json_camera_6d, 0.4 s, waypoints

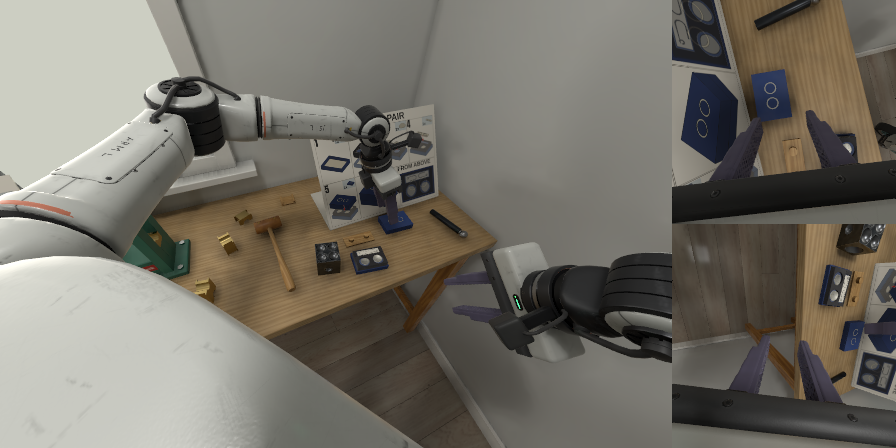R 226 132 416, -10 28 95, -20 -95 26, 40. L 144 -37 627, 30 58 75, 29 70 -66, 62. Base. Head 30 47. Camera 525, 0 -68 -73
{"right": {"position": [0.226, 0.132, 0.416], "rotation": [-0.976, 0.161, -0.149, -0.196, -0.946, 0.258], "gripper": 0.040}, "left": {"position": [0.144, -0.037, 0.627], "rotation": [0.908, -0.416, -0.041, 0.289, 0.697, -0.656], "gripper": 0.062}, "base": [0.000, 0.000, 0.000], "head": [0.519, 0.821]}

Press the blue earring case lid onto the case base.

{"right": {"position": [0.225, 0.133, 0.417], "rotation": [-0.978, 0.159, -0.135, -0.190, -0.946, 0.263], "gripper": 0.040}, "left": {"position": [0.157, -0.045, 0.652], "rotation": [0.895, -0.443, -0.052, 0.308, 0.698, -0.646], "gripper": 0.078}, "base": [0.000, 0.000, -0.001], "head": [0.517, 0.821]}
